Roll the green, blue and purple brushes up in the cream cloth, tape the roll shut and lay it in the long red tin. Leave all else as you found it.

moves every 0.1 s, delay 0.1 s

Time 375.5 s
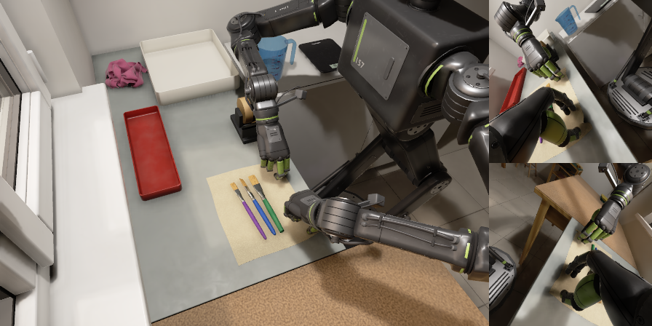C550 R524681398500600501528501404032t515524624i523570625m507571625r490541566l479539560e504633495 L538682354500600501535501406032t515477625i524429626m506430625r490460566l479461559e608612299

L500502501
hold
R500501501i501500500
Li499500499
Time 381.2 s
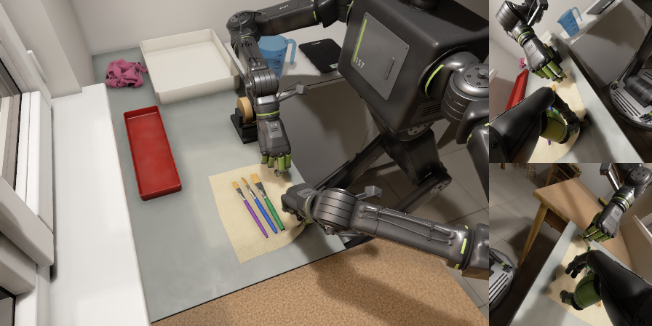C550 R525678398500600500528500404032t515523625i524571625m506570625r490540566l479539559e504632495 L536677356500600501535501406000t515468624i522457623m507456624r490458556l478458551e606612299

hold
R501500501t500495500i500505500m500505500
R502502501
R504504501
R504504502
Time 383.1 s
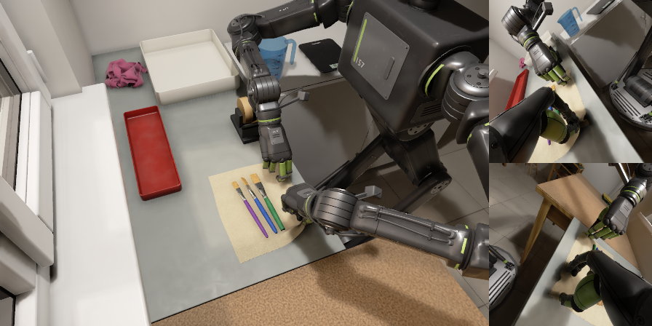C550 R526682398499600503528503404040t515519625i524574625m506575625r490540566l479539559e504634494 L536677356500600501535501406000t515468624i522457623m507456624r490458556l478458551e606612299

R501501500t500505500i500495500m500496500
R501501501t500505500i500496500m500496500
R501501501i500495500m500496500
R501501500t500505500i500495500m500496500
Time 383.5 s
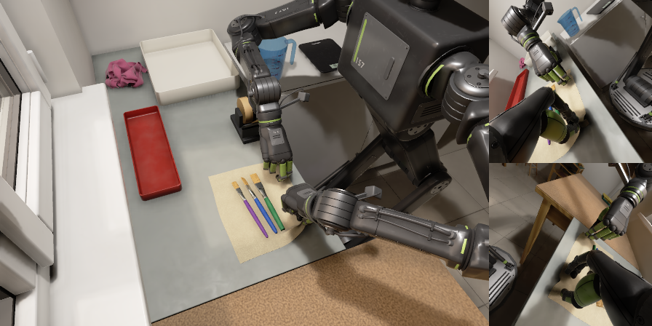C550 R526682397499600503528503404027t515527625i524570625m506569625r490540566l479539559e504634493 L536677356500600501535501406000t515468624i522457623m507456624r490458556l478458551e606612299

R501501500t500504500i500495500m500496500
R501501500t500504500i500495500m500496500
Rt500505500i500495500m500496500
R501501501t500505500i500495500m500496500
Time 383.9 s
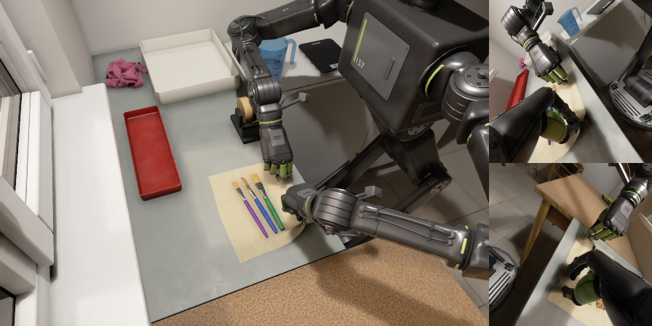C550 R526682396499600503528503404017t515532625i524565625m506564625r490540566l479539559e504634492 L536677356500600501535501406000t515468624i522457623m507456624r490458556l478458551e606612299

R501501500t500505500i500495500m500496500
Rt500505500i500494500m500496500
R500501500t500505500i500494500m500495500
R501501500t500505500i500494500m500495500
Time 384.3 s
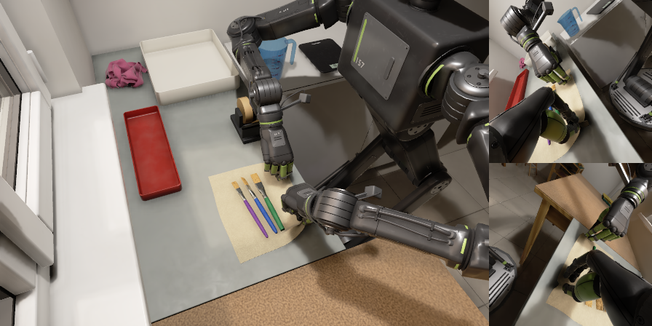C550 R527682396499600503528503404006t515538625i524559626m506559625r490540566l479539559e504634491 L536677356500600501535501406000t515468624i522457623m507456624r490458556l478458551e606612299

Rt500506500i500493500m500495500
Ri500493499m500495500
Rt500505499i499493498m500495500
Rt500504499i499494498m500495500
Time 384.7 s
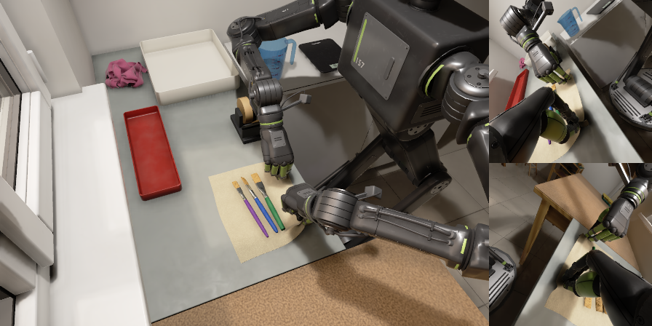C550 R527682395499600503528503404000t515543625i525553626m506554625r490540566l479539559e504634491 L536677356500600501535501406000t515468624i522457623m507456624r490458556l478458551e606612299

R500501502m500494500
Rt501504498i499498499m500498498
Rt501512496i498495498m500495497r500500498l500500498
Rt502519493i497492497m499493495r500500497l501500497
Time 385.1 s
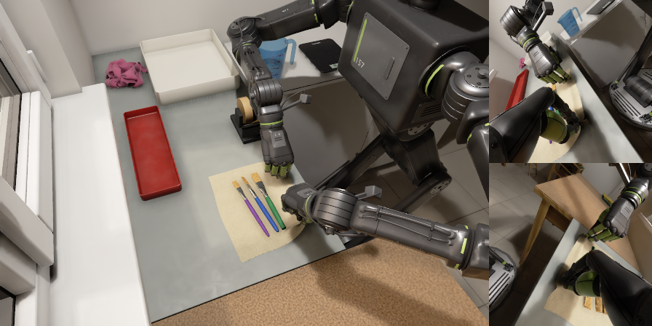C550 R527682395499600503528503404000t515543625i525550625m506550626r490540566l479539559e504634491 L536677356500600501535501406000t515468624i522457623m507456624r490458556l478458551e606612299

Rt502519493i497492497m499492496
Rr500500497l501501497
Rr500500497
Rt502516493l500500498
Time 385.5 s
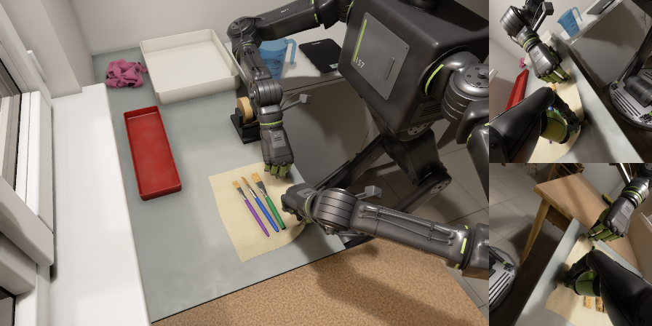C550 R527682395499600503528503404000t515546624i524550625m505550625r490540563l479539556e504634491 L536677356500600501535501406000t515468624i522457623m507456624r490458556l478458551e606612299

Rr500500497l500500498
Rl500500498
Rr500501497l500501498
Rl500501498
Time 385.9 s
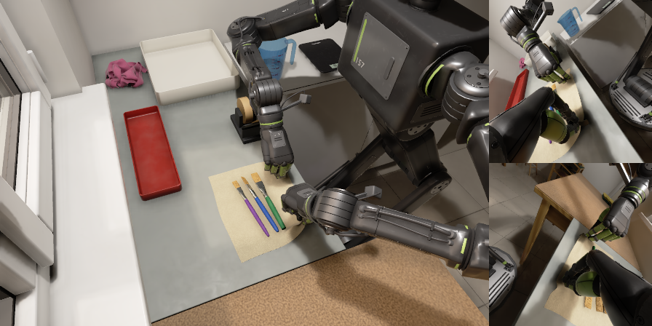C550 R527682395499600503528503404000t514546624i524550625m505550625r490540559l479540553e504635491 L536677356500600501535501406000t515468624i522457623m507456624r490458556l478458551e606612299

Rr500501498
Rr500501498l500501499
R500500501l500501499
R500499501r499501499
R500497501r499502499
R500494501
R499491501r500501500
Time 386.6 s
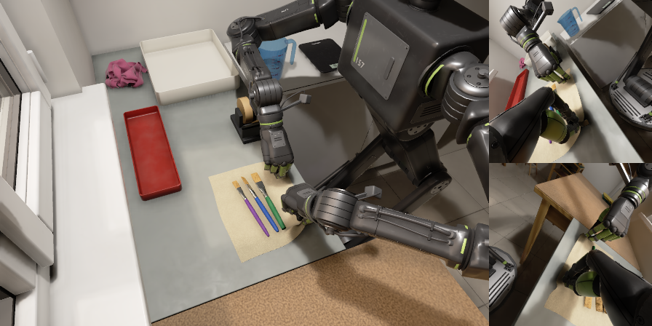C550 R527682395499600503528503404000t515546624i524550625m505550625r490542556l478542551e504634491 L536677356500600501535501406000t515468624i522457623m507456624r490458556l478458551e606612299

R499489501
R498489500
R498490500t501503499i499498499m501498499
R498493500t500498500i501500500m501500500r500499502l501499502
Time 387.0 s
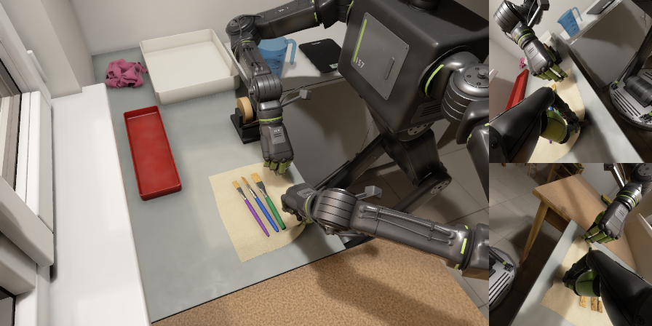C550 R526678395499600503528503404000t515546624i524550625m505550625r490543556l478542551e503632490 L536677356500600501535501406000t515468624i522457623m507456624r490458556l478458551e606612299

Rr500498505l501498504
Rt500500499m499500500r500498506l501498505
Ri499499500r500499505l500499504
Rt500502499
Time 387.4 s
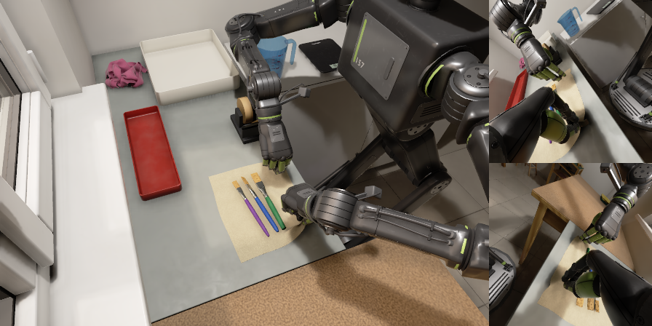C550 R525677395499600503528503404000t515543624i525551626m506551626r490541560l479540555e503632490 L536677356500600501535501406000t515468624i522457623m507456624r490458556l478458551e606612299

Ri499499499m500499499
Rt500503499l501500500
Ri500498499
Rr500500499
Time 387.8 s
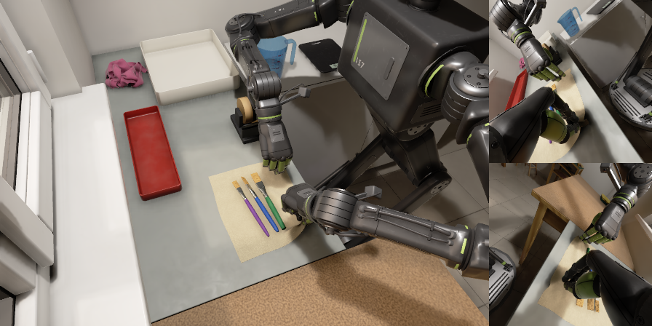C550 R525677395499600503528503404000t515543624i524551625m505551625r490541563l478540557e503632490 L536677356500600501535501406000t515468624i522457623m507456624r490458556l478458551e606612299

R501500502t500498500i500503501m500504501r500499500
R501500504499500499500t500487500i500512501m500513501r500500502l500500502
R500500505t500479500i501517501m500521501r500500502
R500500504t500481500i500518500r500500502
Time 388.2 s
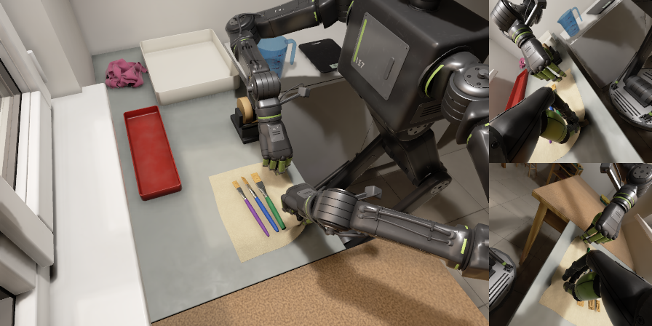C550 R525677396500600503528503404005t515537624i525557626m505558626r490541564l479539558e503632491 L536677356500600501535501406000t515468624i522457623m507456624r490458556l478458551e606612299

R501500504i499511499m501510500r500500502l500500501
R501500504499500500500
R501500504m501500499r500500501
R501500504
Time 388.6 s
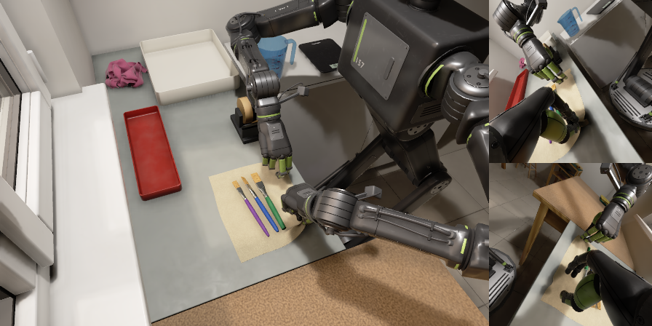C550 R525677397500600502528502404034t515522624i524571625m506572626r490541566l478539559e503632493 L536677356500600501535501406000t515468624i522457623m507456624r490458556l478458551e606612299

R501500504
R501500504499500500500
R501500504
R500500504
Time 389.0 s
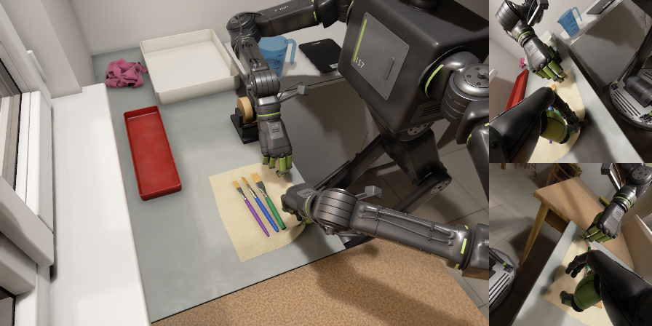C550 R525678398500600501528501404035t515522624i524571625m506571625r490541566l478539559e504633494 L536677356500600501535501406000t515468624i522457623m507456624r490458556l478458551e606612299

R500500504499500500500
R501500504
R501500503
hold
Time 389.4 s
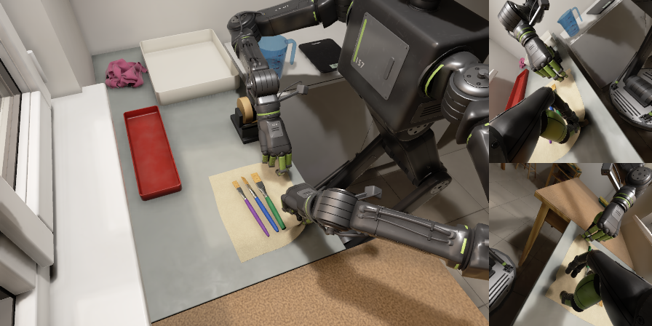C550 R525678399500600500528500404035t515522624i524571625m506571625r490541566l478539559e504633496 L536677356500600501535501406000t515468624i522457623m507456624r490458556l478458551e606612299

hold
R501503504498499499500
R501506506497499499500
R501507505497500499500
R501506503
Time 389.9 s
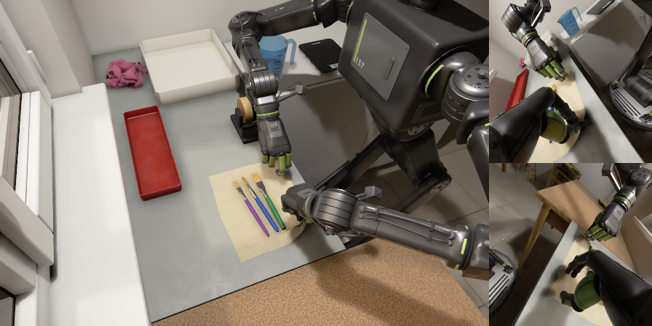C550 R526680400501600498528498404035t515522624i524571625m506572625r490541566l478539559e505634499 L536677356500600501535501406000t515468624i522456623m507456624r490458556l478458551e606612299

R501505501
R500504500
hold
hold
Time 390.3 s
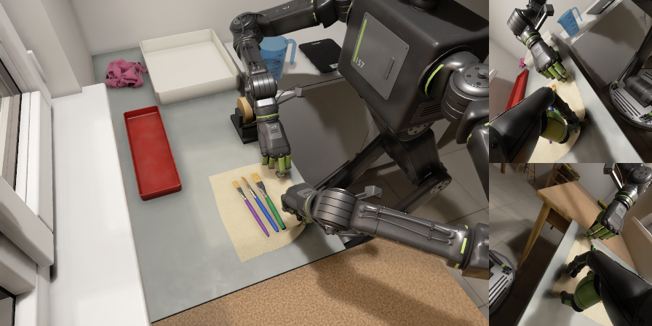C550 R526682400502600496528496404035t515521624i524571625m506572625r490541566l478539559e506635500 L536677356500600501535501406000t515468624i522456623m507456624r490458556l478458551e606612299

R501501501t500504500i500495500m500495500
R501501500
Ri500495500m500495500
R501501499t500504500i500495500m500495500e499498498
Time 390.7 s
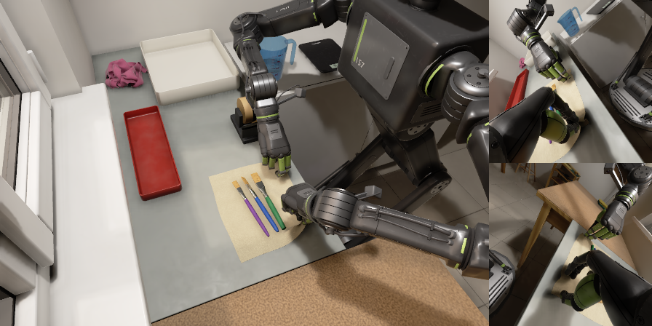C550 R526682400501600497528496404029t515523624i524567625m506567625r490541566l478539559e506635499 L536677356500600501535501406000t515468624i522456623m507456624r490458556l478458551e606612299

R501501499i500495500m500495500
R501501499t500504500i500495500m500495500
R501501499t500504500i500494500m500495500
Rt500504500i500495500m500495500
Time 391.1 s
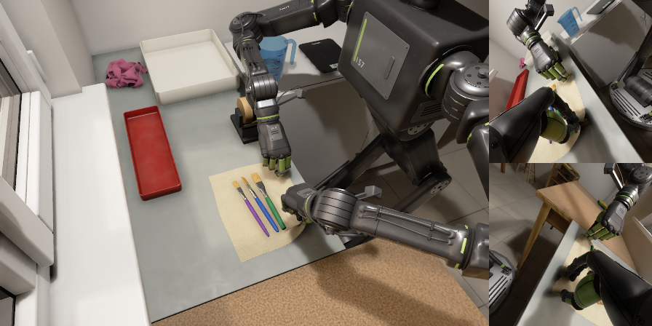C550 R526682399501600497528496404021t515525624i524561626m506562625r490541566l478539559e506635498 L536677356500600501535501406000t515468624i522456623m507456624r490458556l478458551e606612299

R501501500t500505500i500494500m500495500
R501501499t500505500i500494500m500495500
R501501499t500506500i500494500m500495500
R501501499t500506500i500493499m500495500
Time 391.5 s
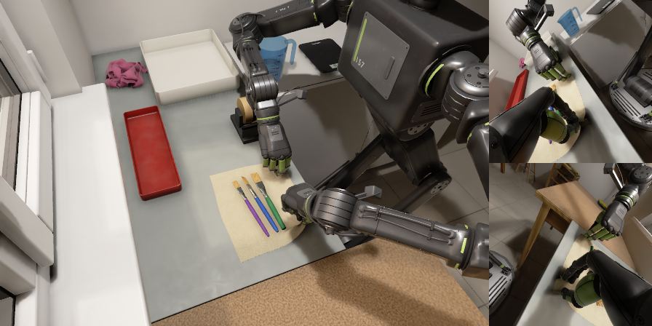C550 R526682399501600496528496404011t515529624i524555626m506555625r490541566l478539559e506635498 L536677356500600501535501406000t515468624i522456623m507456624r490458556l478458551e606612299

R502501499t500506500i499493499m500495500
Rt500506500m500495500
Rt500507500m500495500
Rt501507500
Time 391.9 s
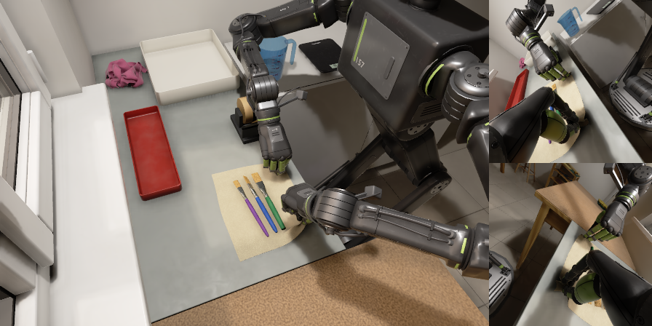C550 R526682398501600496528496404000t514534625i523547625m507549626r490541566l478539559e505635497 L536677356500600501535501406000t515468624i522456623m507456624r490458556l478458551e606612299

Rt501508499
R501502501t501509499
Rt501509499i501500500
hold
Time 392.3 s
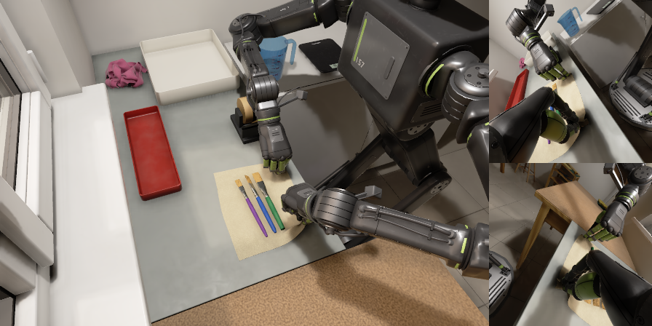C550 R526682398501600496528496404000t514538626i523547625m507548626r490541566l478539559e505635497 L536677356500600501535501406000t515468624i522456623m507456624r490458556l478458551e606612299

Rm500498499
Rt501512496i498496499m499495497r500500499
R501501501t502519492i497493497m499492495r500500497l501500497
R501500501t502521491i497492496m498490494
R501496501m498491495r500500497
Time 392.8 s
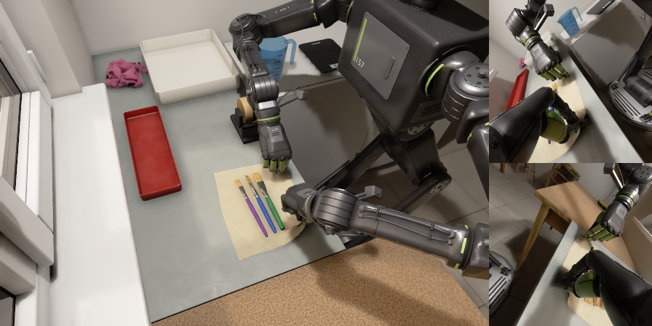C550 R526682398501600496528496404000t515542625i524547625m507547625r490541564l479540558e505635497 L536677356500600501535501406000t515468624i522456623m507456624r490458556l478458551e606612299

R500492501r500500497l501500498
R499490501i496492497l500500498
R498489501r500500497l500500498
R498489500r500500497l500500498
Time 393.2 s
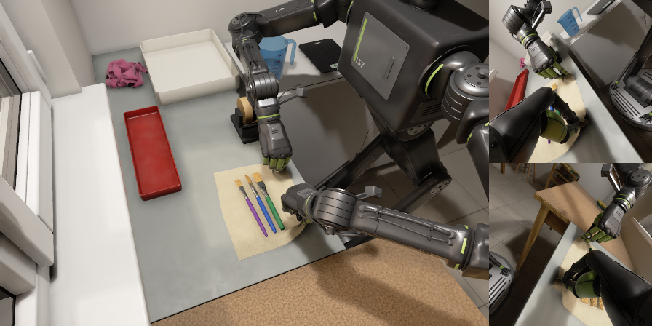C550 R526679398501600497528496404000t515546623i525548625m503544624r490540561l479540555e505634497 L536677356500600501535501406000t515468624i522456623m507456624r490458556l478458551e606612299

R498491500t502515494l500501498
Rr500501497l500501498
hold
R500499501t501499500i499502500m503505501r500501501l500500501
